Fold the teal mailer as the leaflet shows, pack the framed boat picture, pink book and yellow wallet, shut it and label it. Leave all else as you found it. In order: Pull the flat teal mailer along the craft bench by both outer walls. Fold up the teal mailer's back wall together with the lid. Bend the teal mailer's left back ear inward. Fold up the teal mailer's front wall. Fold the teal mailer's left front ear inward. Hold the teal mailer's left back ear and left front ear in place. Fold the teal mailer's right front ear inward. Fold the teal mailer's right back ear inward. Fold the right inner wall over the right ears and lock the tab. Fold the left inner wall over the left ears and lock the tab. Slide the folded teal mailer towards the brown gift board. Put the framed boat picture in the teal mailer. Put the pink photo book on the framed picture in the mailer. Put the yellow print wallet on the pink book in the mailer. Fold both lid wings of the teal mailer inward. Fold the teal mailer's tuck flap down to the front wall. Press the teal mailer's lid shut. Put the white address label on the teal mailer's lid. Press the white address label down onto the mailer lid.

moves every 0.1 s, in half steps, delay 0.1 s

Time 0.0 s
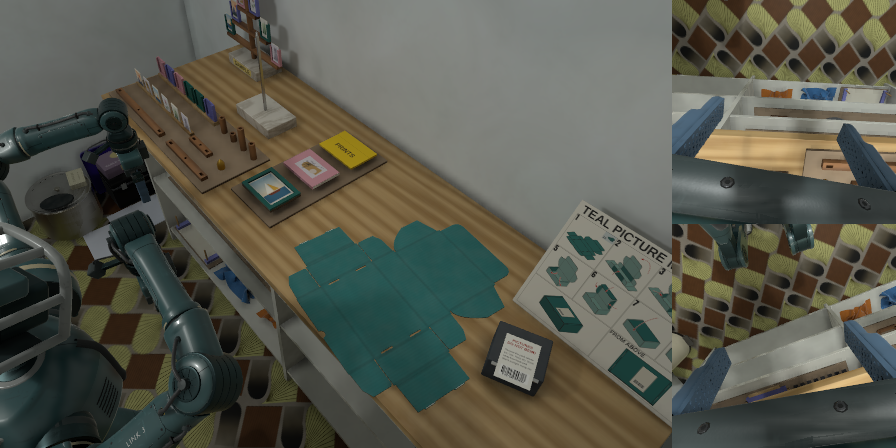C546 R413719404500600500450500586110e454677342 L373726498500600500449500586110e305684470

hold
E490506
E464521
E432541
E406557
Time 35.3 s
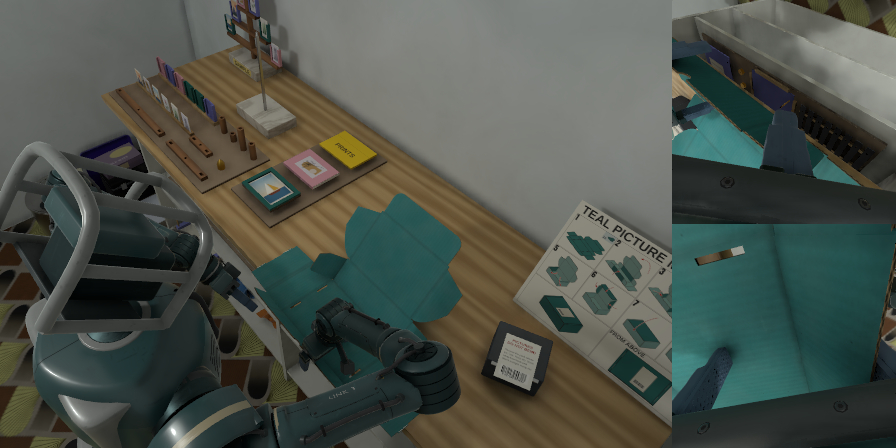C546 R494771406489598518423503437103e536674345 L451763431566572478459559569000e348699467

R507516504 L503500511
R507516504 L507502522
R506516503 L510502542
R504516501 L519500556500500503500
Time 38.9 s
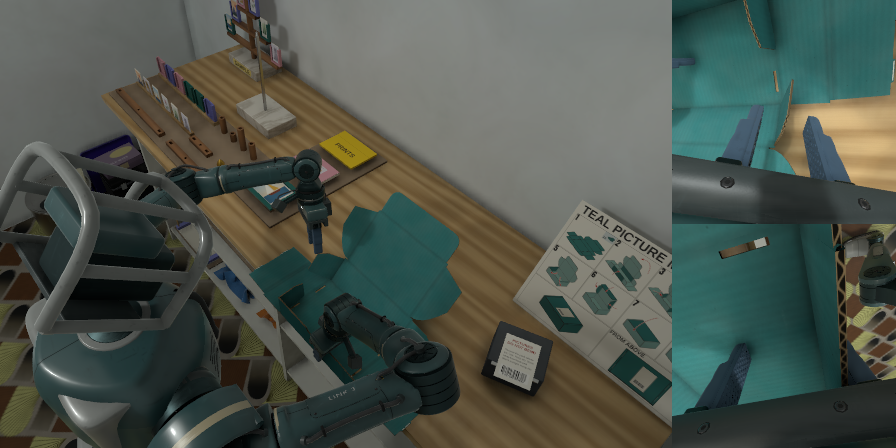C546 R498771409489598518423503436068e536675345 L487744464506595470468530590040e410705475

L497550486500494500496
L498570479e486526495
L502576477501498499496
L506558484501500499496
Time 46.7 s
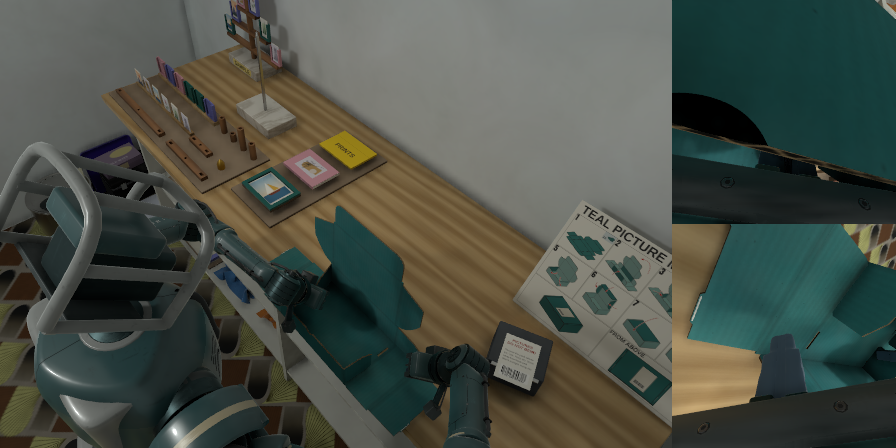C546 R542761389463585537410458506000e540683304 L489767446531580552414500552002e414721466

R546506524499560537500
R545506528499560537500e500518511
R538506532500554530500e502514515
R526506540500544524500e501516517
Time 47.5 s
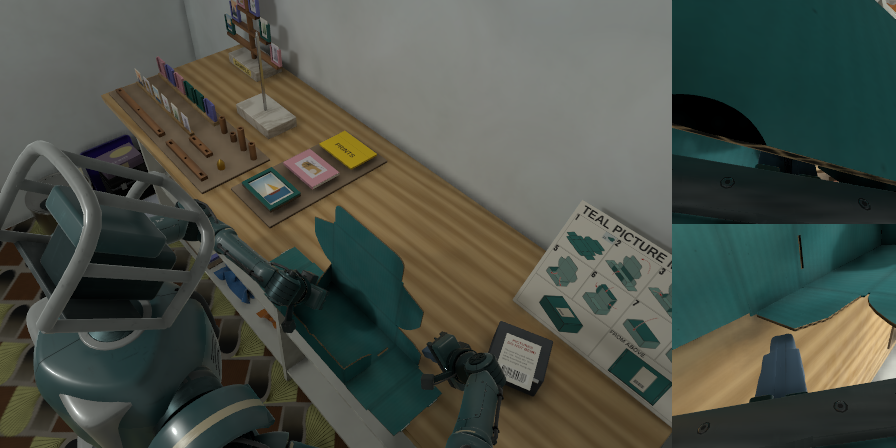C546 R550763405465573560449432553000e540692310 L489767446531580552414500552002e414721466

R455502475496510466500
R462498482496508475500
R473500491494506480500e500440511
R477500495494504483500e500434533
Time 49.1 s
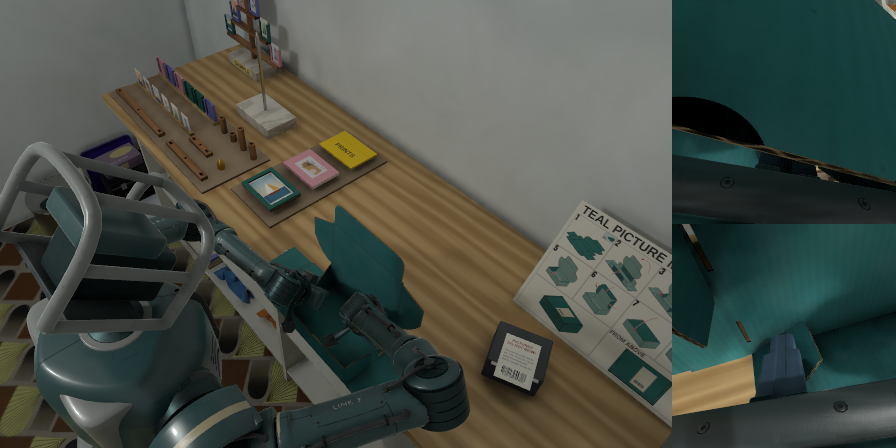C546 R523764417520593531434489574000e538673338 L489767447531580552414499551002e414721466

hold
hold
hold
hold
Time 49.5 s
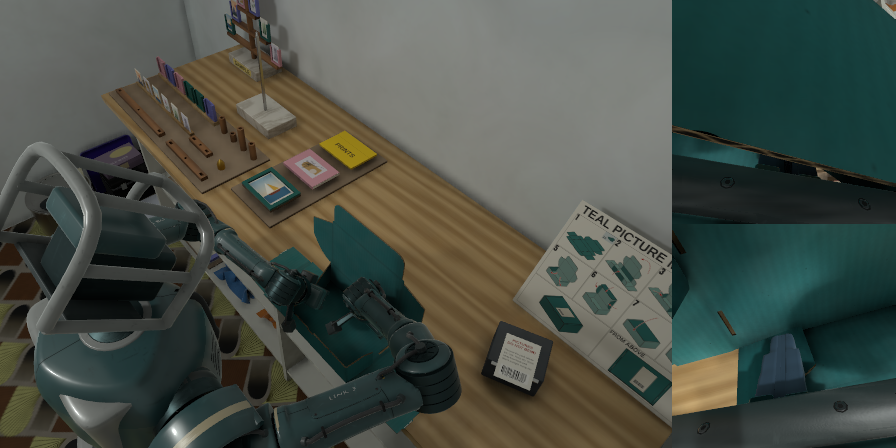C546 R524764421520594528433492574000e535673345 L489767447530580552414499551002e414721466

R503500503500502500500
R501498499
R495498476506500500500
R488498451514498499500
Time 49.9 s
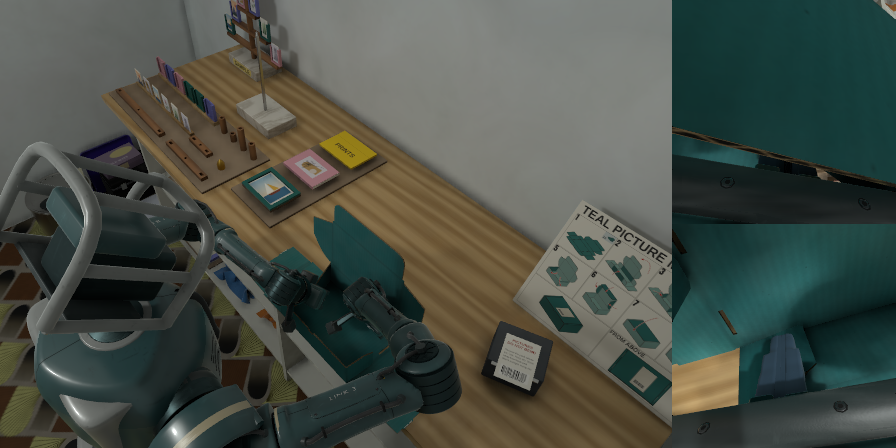C546 R524763420520594528434491575000e536673344 L489767447531580552414499551002e414721466

R497500432517498502500e523498416
R513498427517498508500e522514393
R534494433517496511500e517524375
R546490444518496513500e508524377
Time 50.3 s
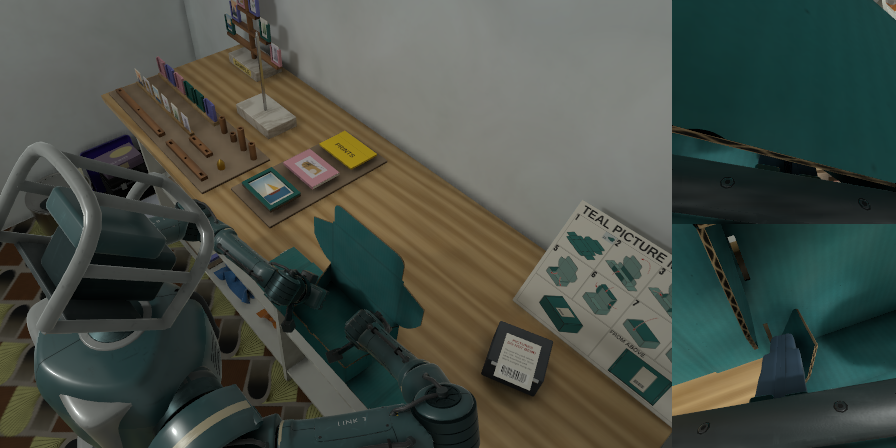C546 R525763406516590540433480572000e540674328 L489767447531580552414499552002e414721466

R534492469512498508500e501512422
R514498491e499506475
R501502501
R501502501499500501500
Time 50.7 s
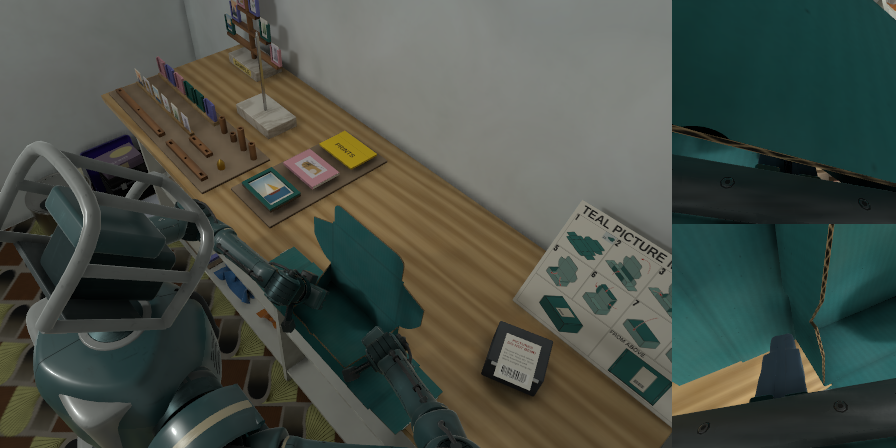C546 R531761400512588546433472569000e541677311 L489767447531580552414499552002e414721466

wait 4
R500502500
hold
hold
R500502503
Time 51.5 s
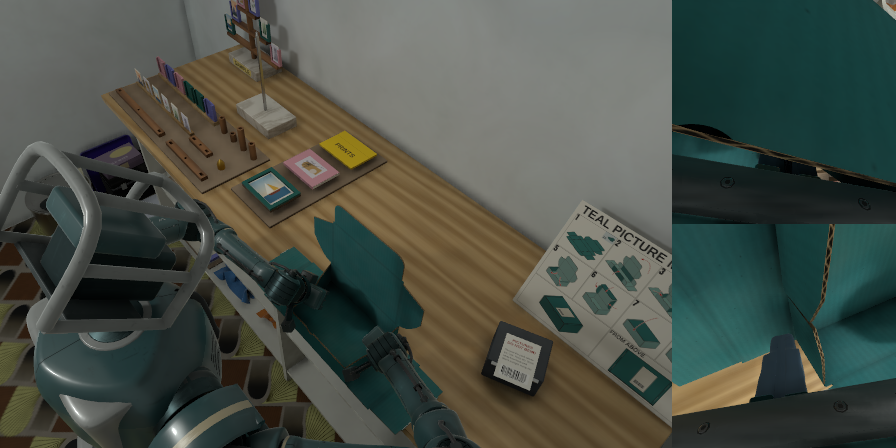C546 R531761400511588546434472569000e541677311 L489767447531580552414499552002e414721466

hold
hold
R509490451
R517482402500498503500e479508375
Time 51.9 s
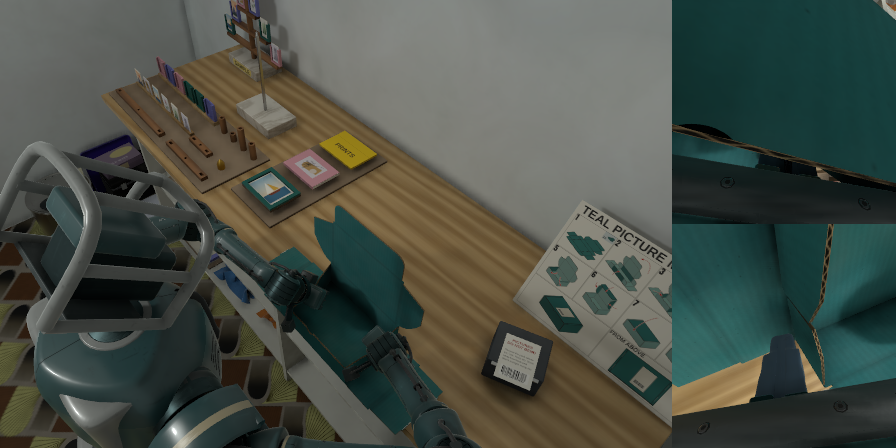C546 R531761400511588546433472569000e541677311 L489767447531580552414500552002e414721466

R521492380502496513500e463524349
R519512382504494522500e447526359
R519526385504492528500
R518534389504492531500
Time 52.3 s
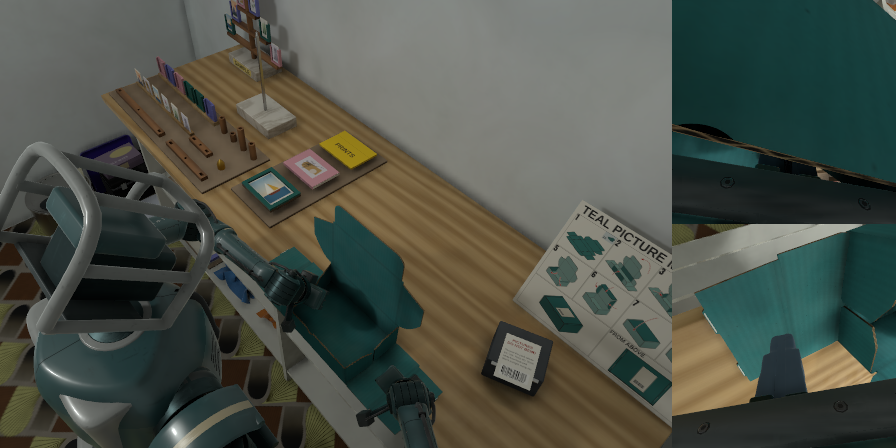C546 R534761375499588548435463567000e534681284 L489767447531580552415499552002e414721466

R512548410504492525500
R505564439504494520500
R493576478
R483572509499498504500
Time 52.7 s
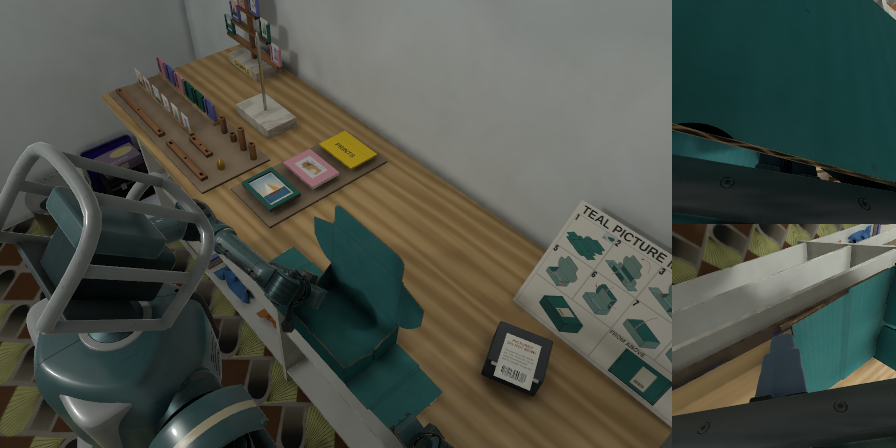C546 R536772358482585550440450563000e526684270 L489767447531580552415499552002e414721466

R481532523
R484484523
R489442517
R491420513503500500500
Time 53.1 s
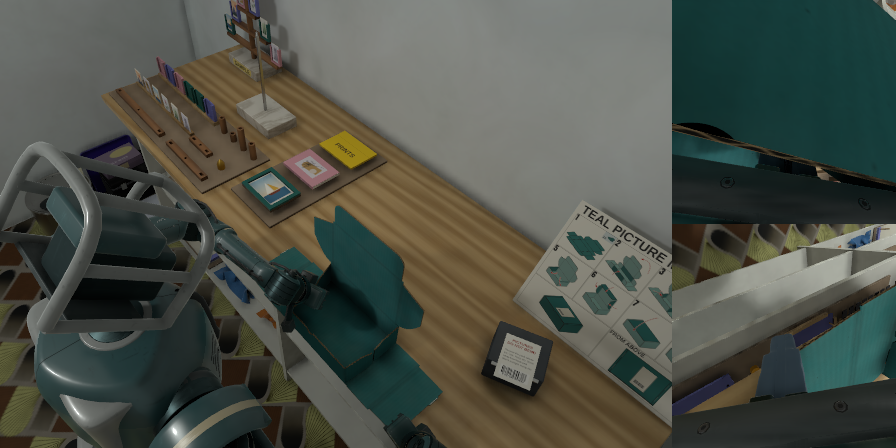C546 R533776362481585549440450563000e529686275 L489767447531580552415499552002e414721466

R487414526506500503500
R483420539509500502500
R487428556511500502500
R489434568514500502510
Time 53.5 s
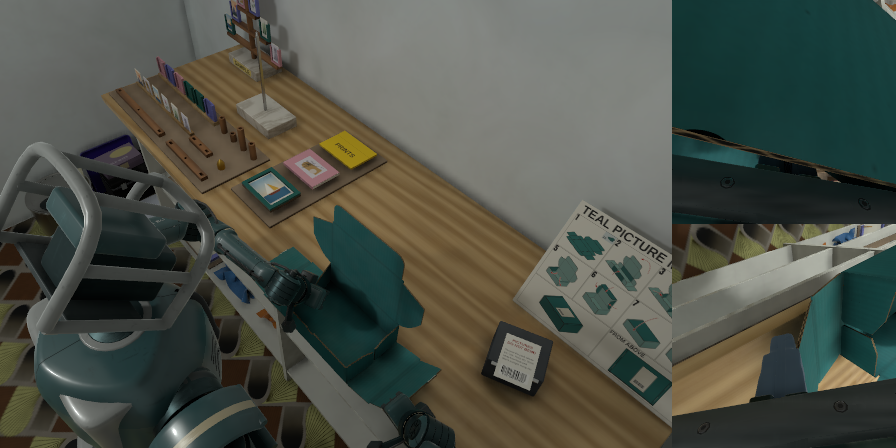C546 R530759367481582553441447561000e526684271 L489767447530580552414499551002e414721466

R492440577514500502509
R493448581516500501500
R494462589514502497500 L503512494498506496505
R497476595510504493518
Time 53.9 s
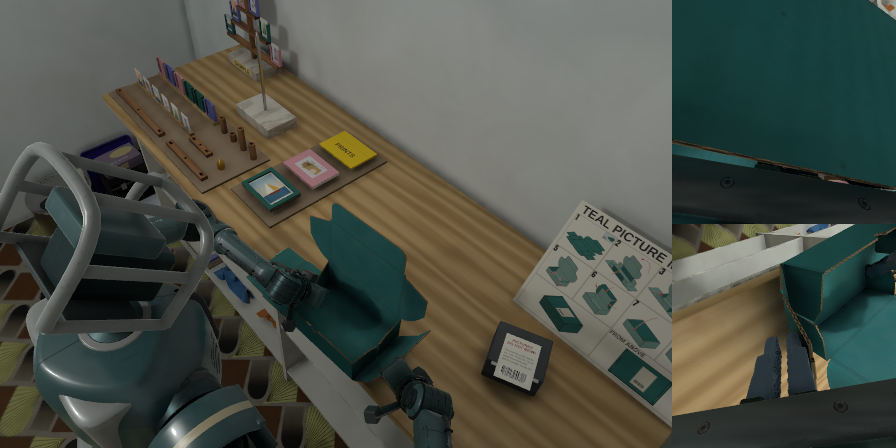C546 R529747382481577561442441555008e530682276 L489767447530580553414499550003e414721466

R500482592505504488500e536476582
R501488585501506484500
R501492552
R501498520
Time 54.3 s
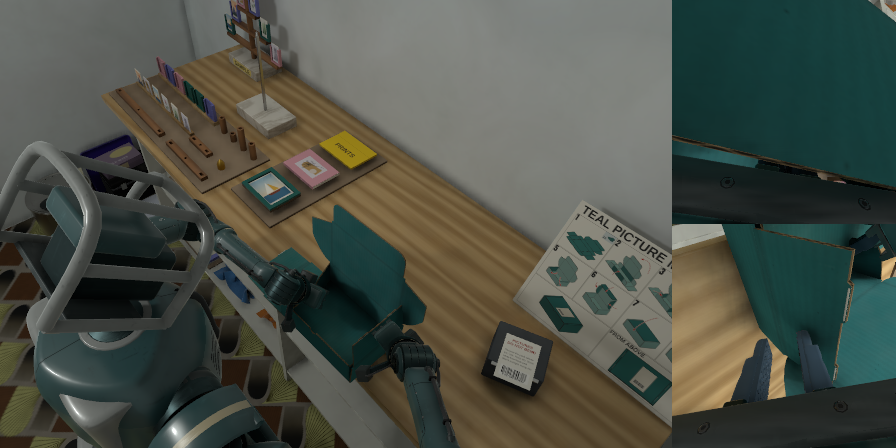C546 R528744401489577563438445556026e537677293 L489767447530580552414499551003e414721466

hold
hold
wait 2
R498506514494500489537
R494510527488500481500
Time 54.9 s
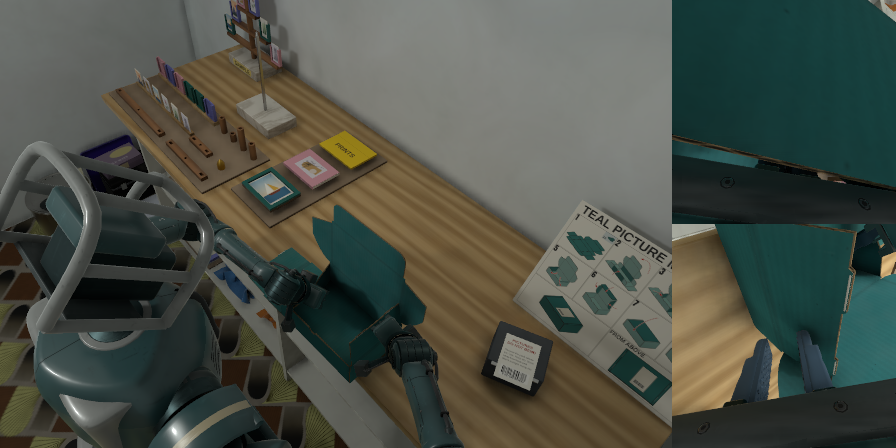C546 R529744401490577564438445556026e538677295 L489767447531580552414499551003e414721466

R490514532483500477500
R493518526481502477500
R488522522478506477500
R484528520476508476500
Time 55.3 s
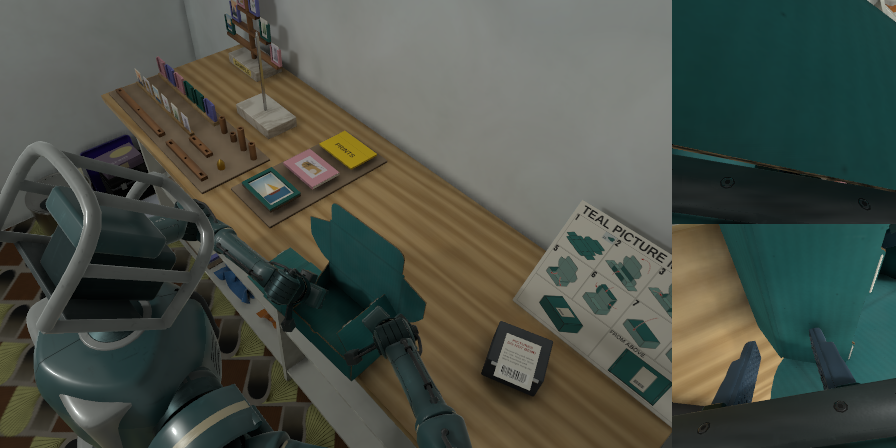C546 R527746406503584555431462562053e540674307 L489767447531580552414500551003e413721466

R482536516476510467500
R485544511480512460488e493502602
R490554505487510464500e490514591
R499560499492508473476e493532561
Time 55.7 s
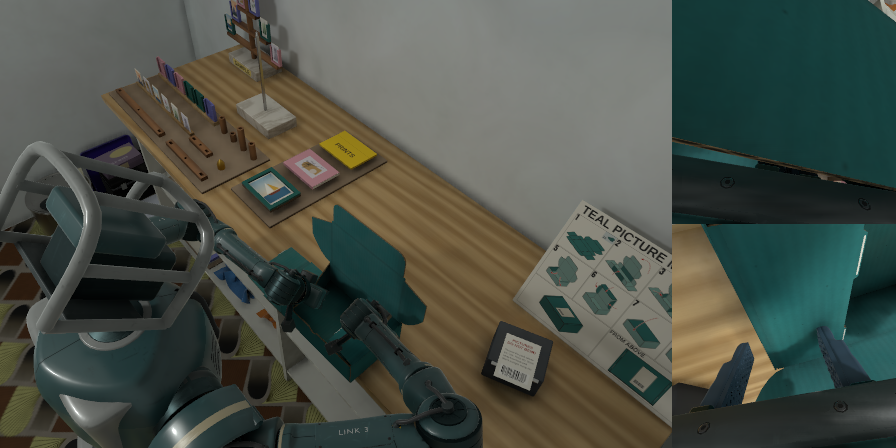C546 R524753410526588540430489570058e540673326 L489767447531580552414499551003e414721466

R504558496497504486500e496534534
R501558496e499538513
R501548499e500532503
R504538496500500503464e501520499
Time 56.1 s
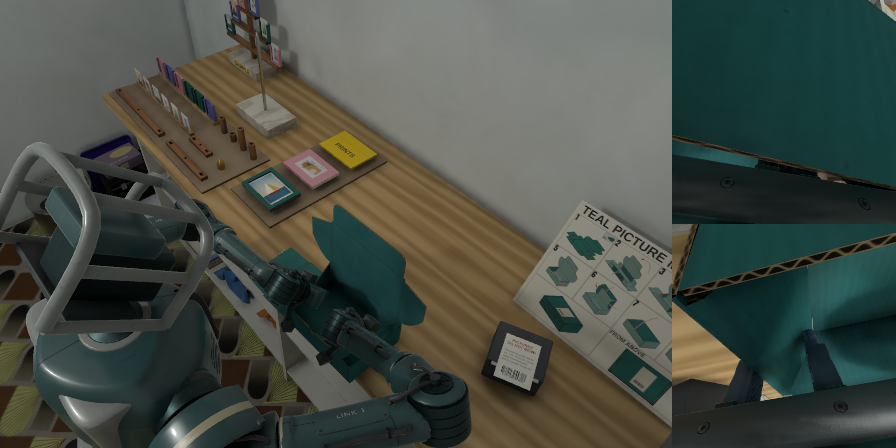C546 R525762409540584536432501573036e539679334 L489767447531580552414499551003e414721466

R504522496e500512500
hold
R499514499
hold
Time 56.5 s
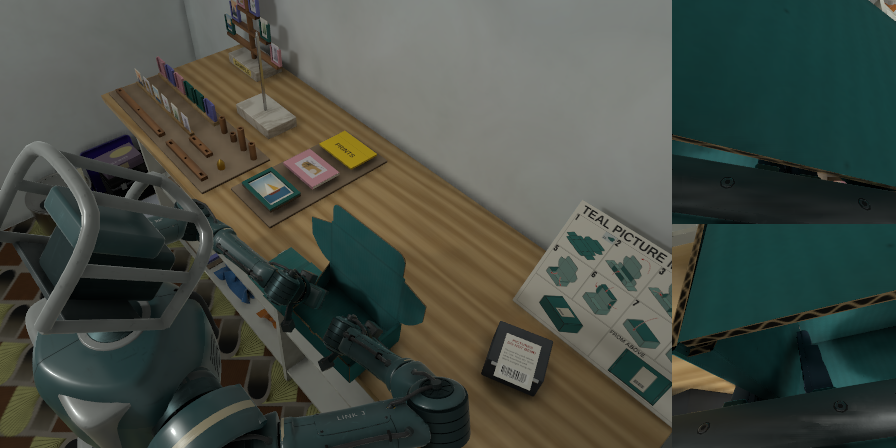C546 R526766408540584537432499573025e539681333 L489767447530580552414499551003e414721466

R499514499
R499512499
R497510500
R499508499
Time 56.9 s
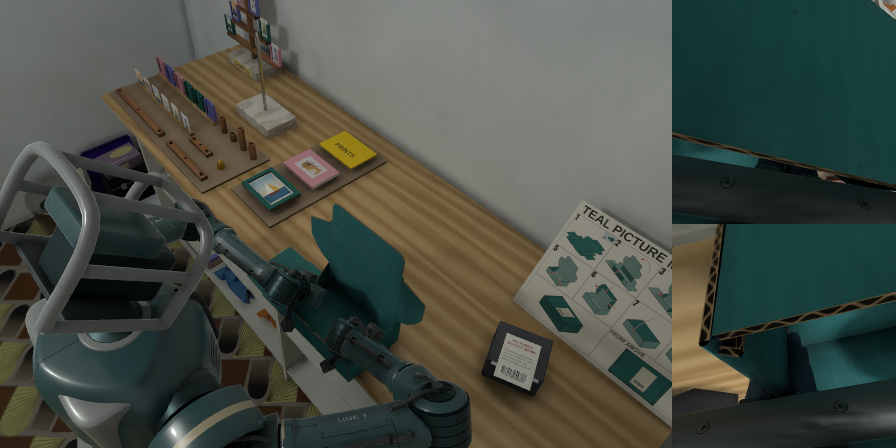C546 R527766407540584537432500574009e540681332 L488767447530580553414499551003e414721466

R500506497
R503504497
R503504497
hold
R503504497
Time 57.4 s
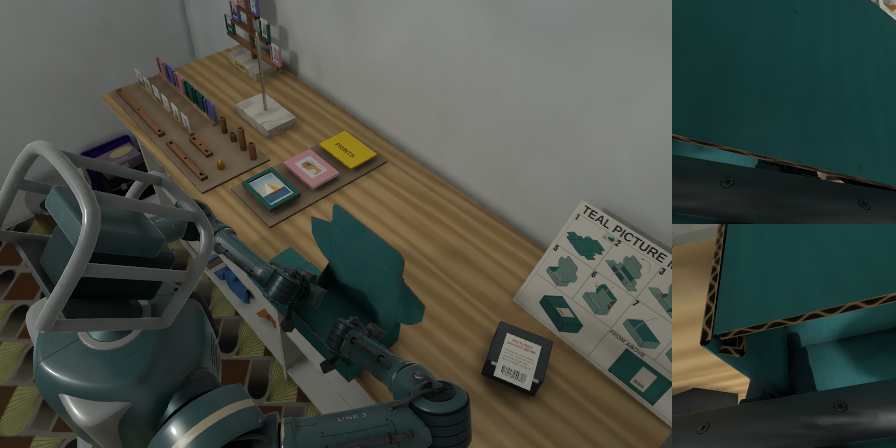C546 R527766407540584537432500573009e540681332 L488767447530580552414499551003e414721466

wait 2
R503514497500498503505
R503524497
R503532497
R503538497497500503505
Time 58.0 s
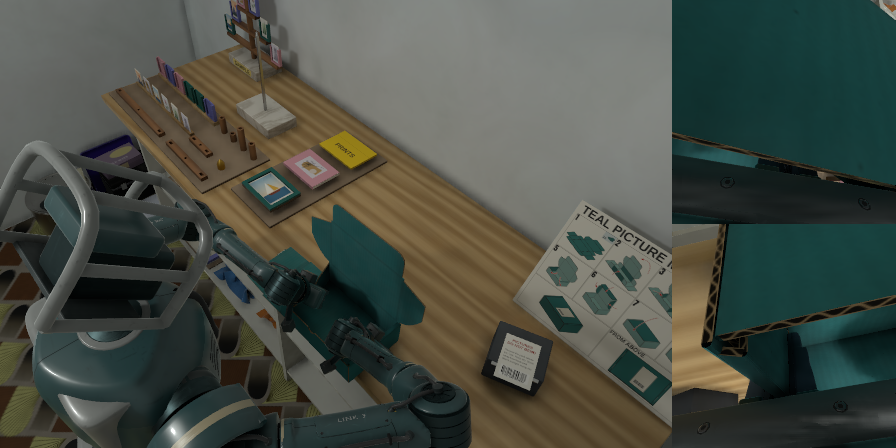C546 R527766407540584537432500573009e540681332 L489767447530580552414499551003e414721466

R503536497
hold
hold
hold
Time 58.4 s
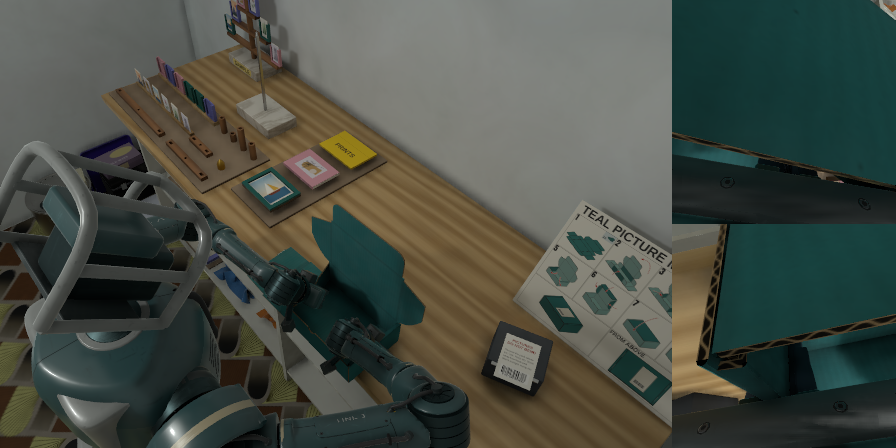C546 R527767406539585536432501573009e540682332 L489767447530580552414499551003e414721466

hold
hold
L503502503500500500500
hold
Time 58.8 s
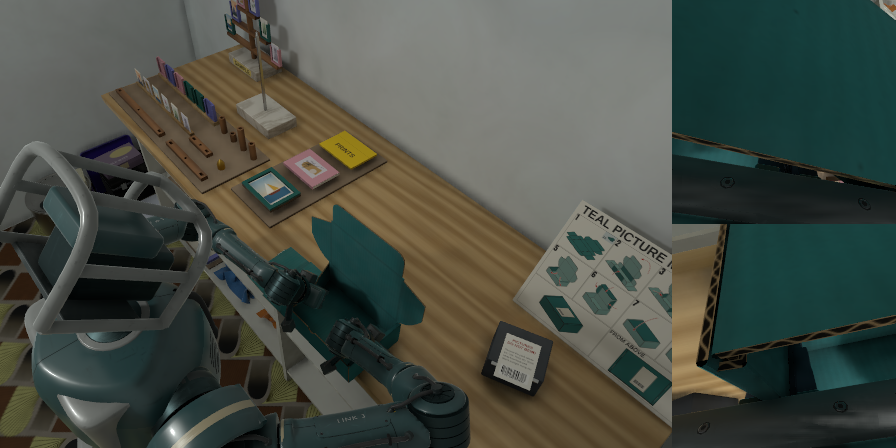C546 R527767406539585536432501573009e540682332 L489767447530580552414499551003e414721466

hold
hold
R504530498503500500490 L504504501500502500512
hold
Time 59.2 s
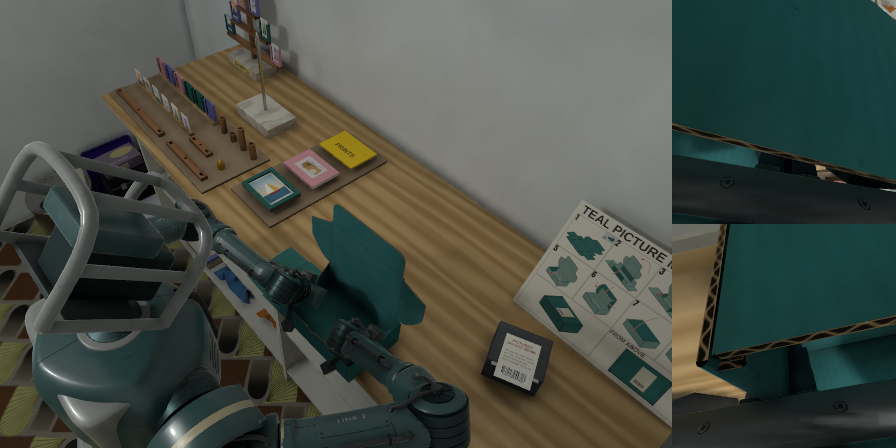C546 R527767406539585536432500573009e540682332 L488767447529580552414499550003e414721466

hold
hold
L504504501501500499525
R503526500 L511508494500500497500
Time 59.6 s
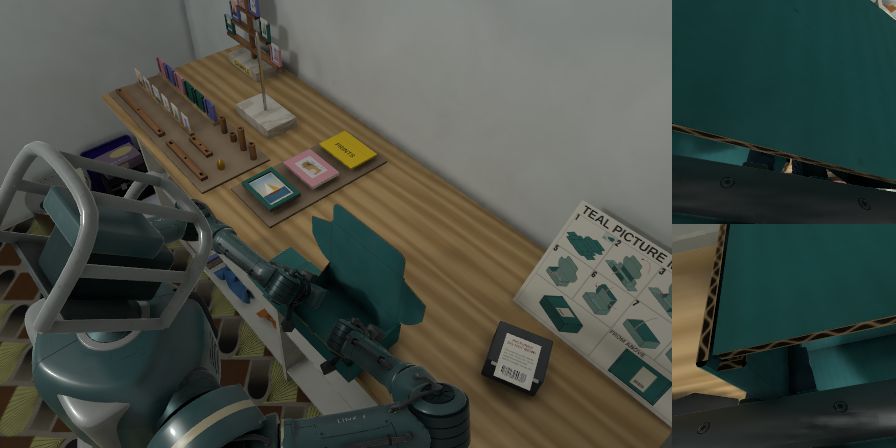C546 R527767406539585536432500573009e540682332 L489767447530580552414499551019e414721466

R501522501 L518512484498502496500
R500520503 L520512481
L519510479
L519500485
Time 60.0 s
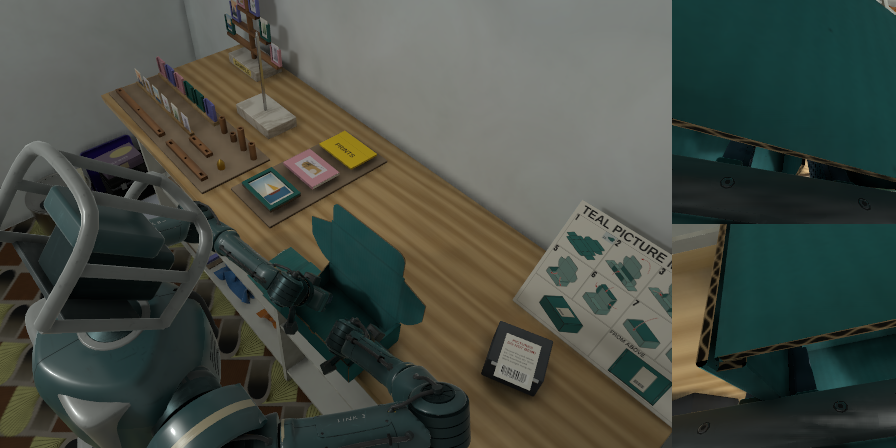C546 R527767406539585536432501573009e540682332 L491767444531580551415500553039e416722465

L517490494500502497500
L514478505494518503500
L516474509484532512500
L527480509479534516500
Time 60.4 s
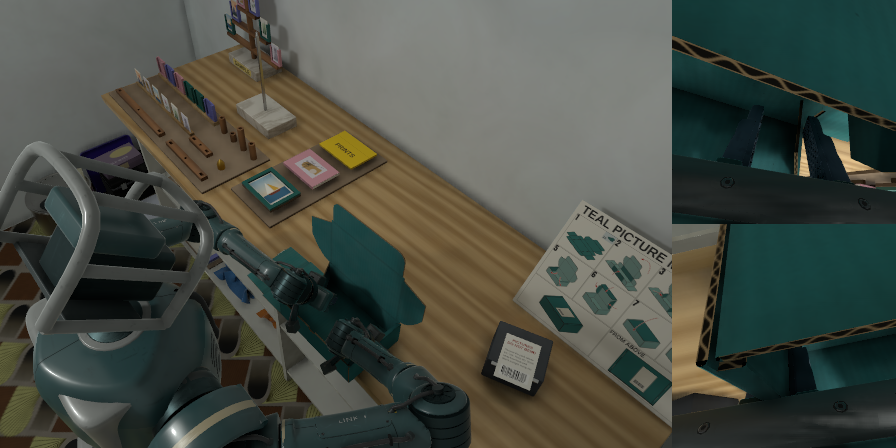C546 R527767406539585536432500573009e540682332 L494764443533583545420500560040e418721464

L540488504478530518500e515468511
L548494506482518516500e532476497
L551498509486506512500e541484488
L534502507492500506500
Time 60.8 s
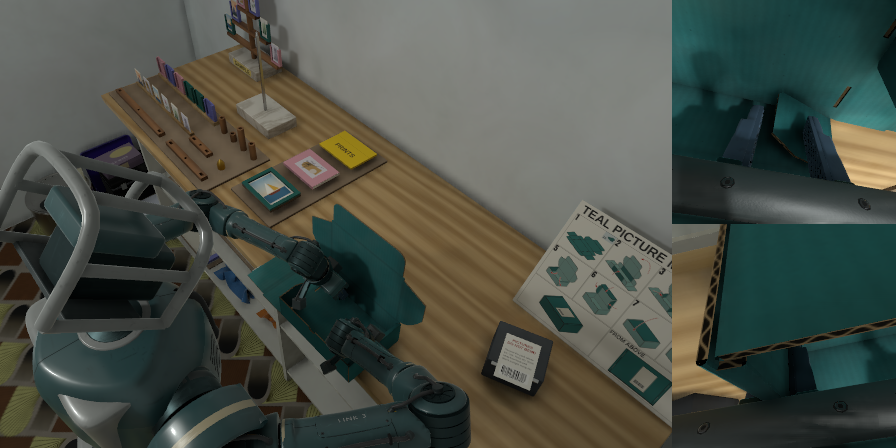C546 R527768406539585536432500573009e540682332 L502761444529592527431500573040e420714467

L507502504499500501500
L468498503508500491500
L434490501515500484500
R501520501501498499500 L428458507515500484500
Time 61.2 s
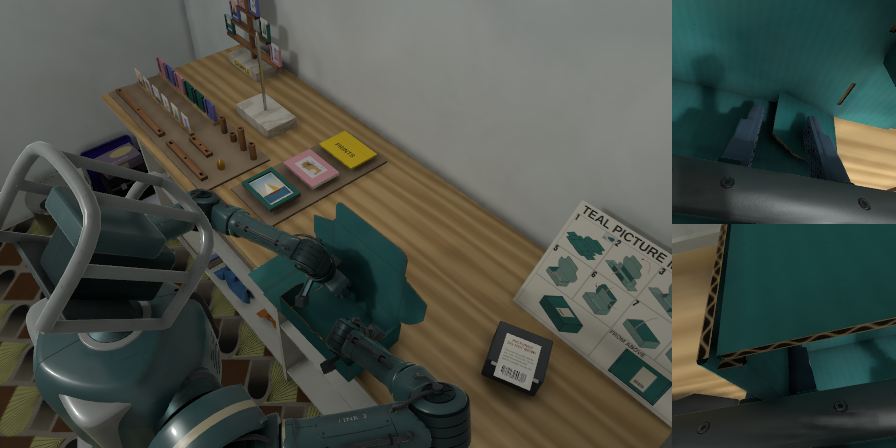C546 R527768407539585535432500574009e540682332 L500761445531591529431500573040e421714467

L440430518511500491500
L439428531506500497500e442462534
L427444544501500499460e422458534
L412476552493500499500
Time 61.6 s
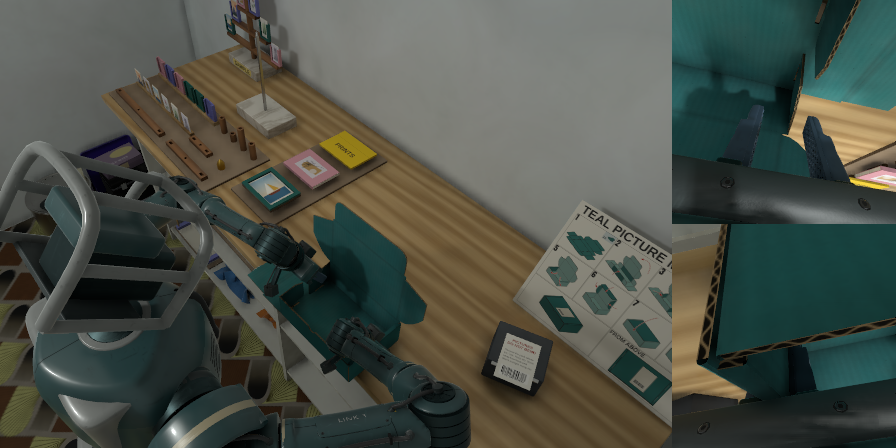C546 R527768407539585536432500573009e540682333 L486748449537586534432500573040e408710473

L402508554483502498500
L397540547470506497500
L398556537459510495500
L399562532453512492500
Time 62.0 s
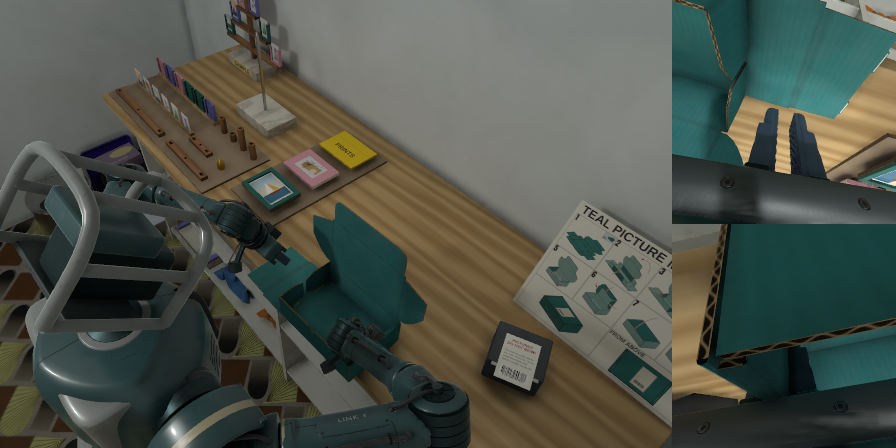C546 R527768407539585535432501573009e540682332 L465751459540590519434514574008e378704477

L401560531453512492500
L406556531454510491500
L412550531457510490500
L440534524470506494500
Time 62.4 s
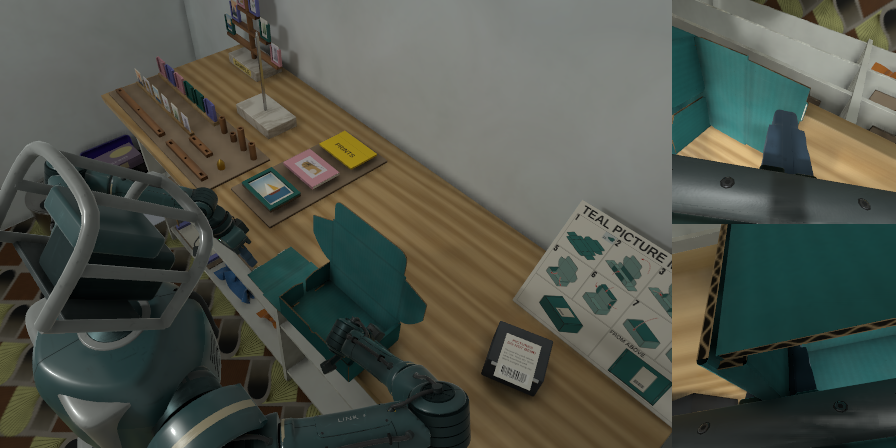C546 R527768407539585535432501573009e540682332 L444763465546588485441542569000e350692470

L476514511
L500504500497502500500
hold
hold
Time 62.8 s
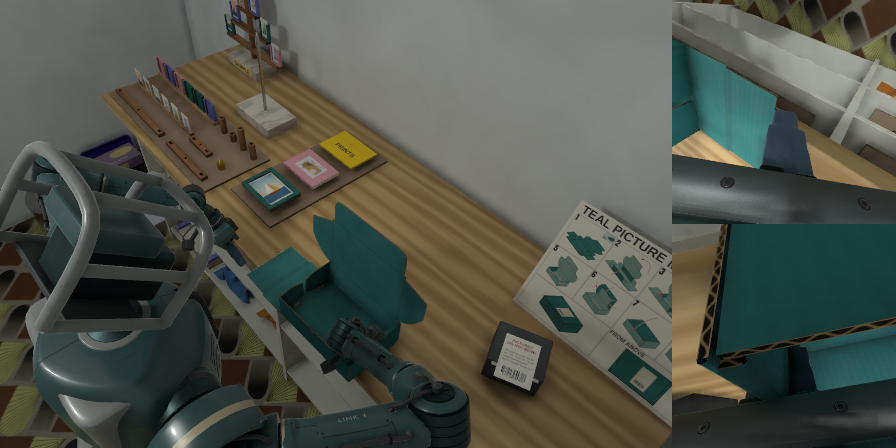C546 R527768407539585535432501573009e540682332 L438766467547585476444550566000e345688467

hold
hold
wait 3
L510552493
L516596485
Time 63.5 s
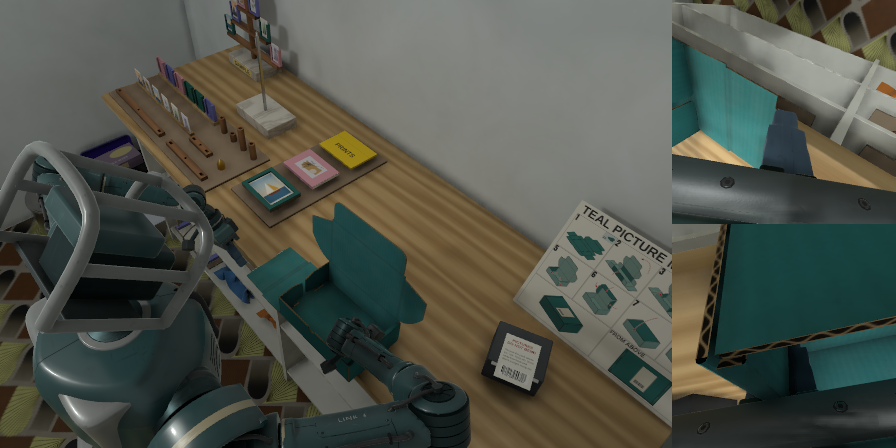C546 R527768407538585535432501573009e540682332 L438766467547585476444550566000e345688467

L523580475
L527524473
L520466481
L512428492499498499500
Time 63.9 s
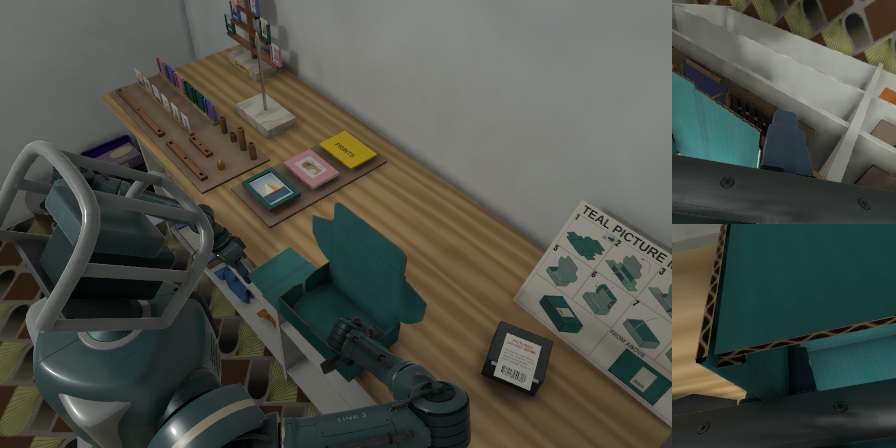C546 R527768407538585535431501573009e540682332 L443779462547585476444550566000e351697470

L521410486497500494500
L533410482498500493500
L550418481497500489500
L564428483495500487510e523504513
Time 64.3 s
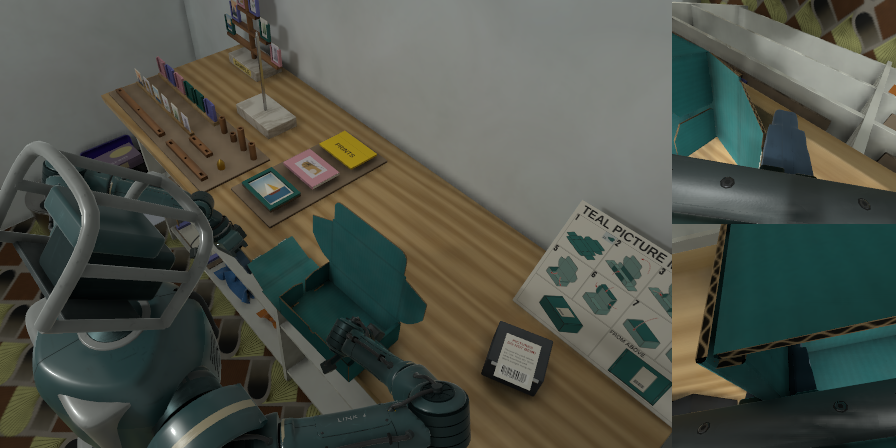C546 R527768407538585535432501573009e540682333 L446762460550583476445552565000e348692469

L576438486495498485509e538510518
L583444487498498485500
L592456489501498487500
L594468492504496490518
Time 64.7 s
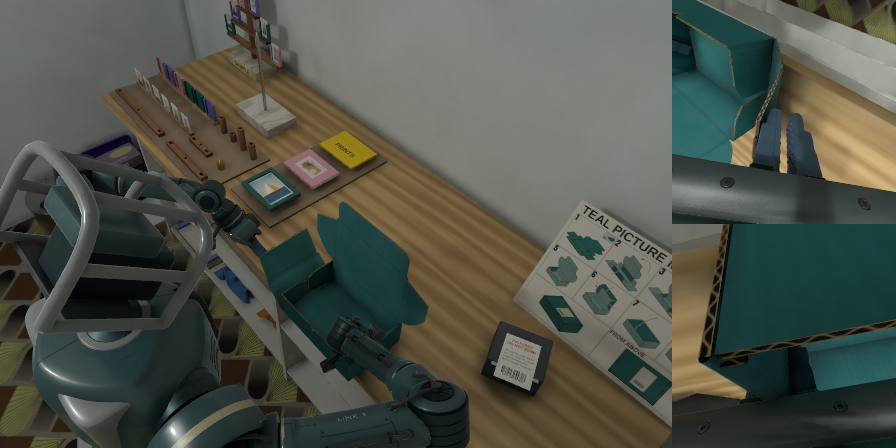C546 R527768407539585534433501574009e539682333 L461749457558577474450559564008e355694472

L596480493511494494500
L589488492515494498500
L556494495511496500500
L523498499506498500500
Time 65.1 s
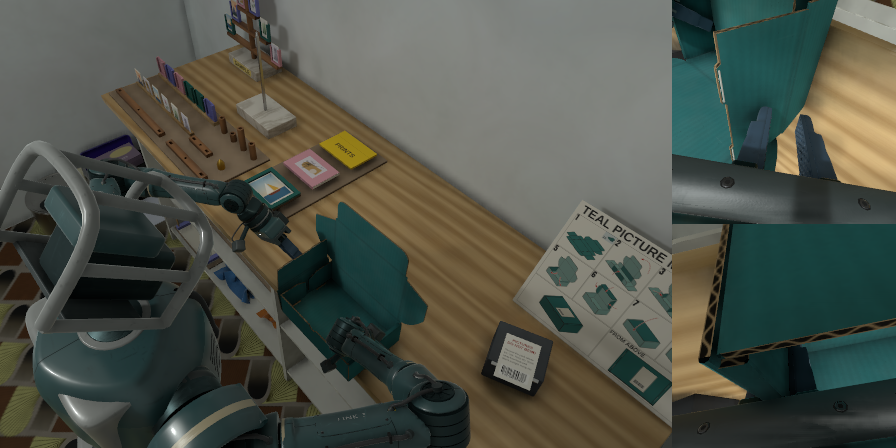C546 R527768407539585535433501574009e540682333 L480744455562576482451556566026e372701477

hold
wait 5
L501504501
hold
hold
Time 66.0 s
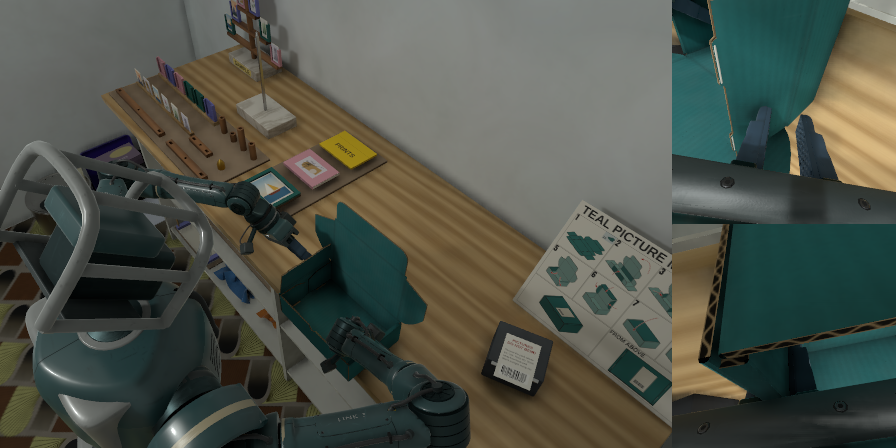C546 R527768407539585535432501574009e540682333 L482743454562576484450555567026e374701477

hold
L513508495509498505537
L525512490520498510500
L528514488525496515500
L524516489525494517500
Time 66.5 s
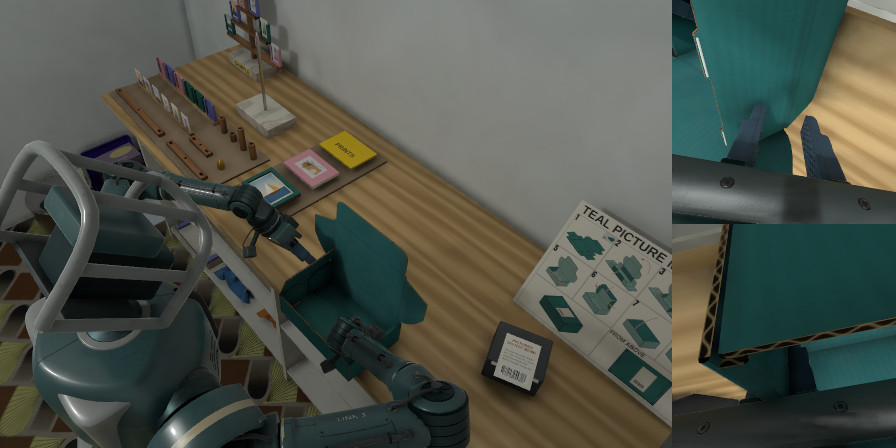C546 R527768407539585535432501574009e540682333 L484745453560580490448548570040e379702478

L522522485525492520500
L522526482526492522500
L518534484535490521500
L512542487542488517488
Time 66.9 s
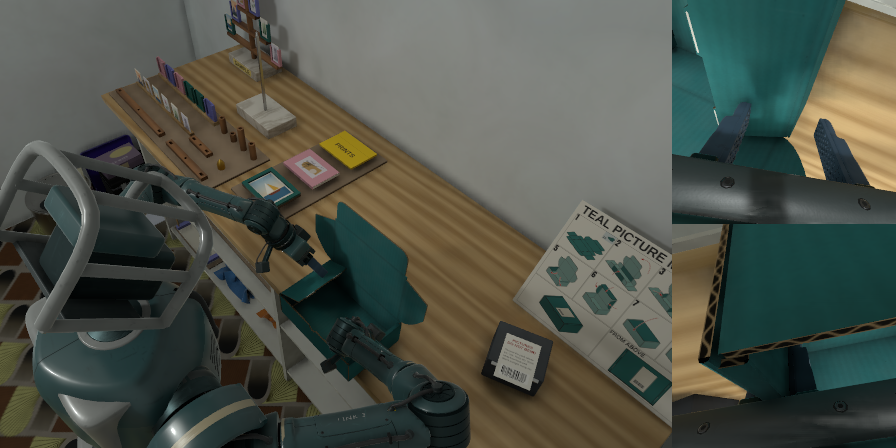C546 R527768407539585535432501574009e540682333 L488749450548587508439527575062e394705477

L507552490537490510500e563520482
L503560497528492504475
L497558506516496501500
L496554504504500501500
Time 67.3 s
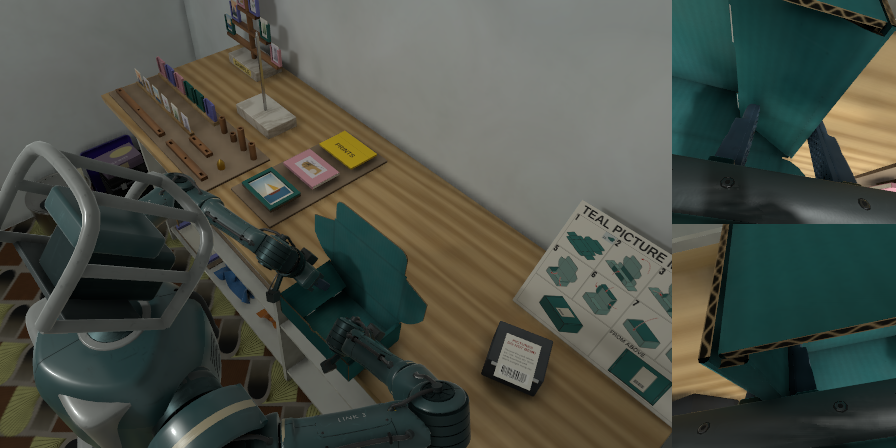C546 R527768407539585535432501574009e539682333 L489758449540585534433502574044e407709474

L497546503
L496536504499500501464
L496520507
hold
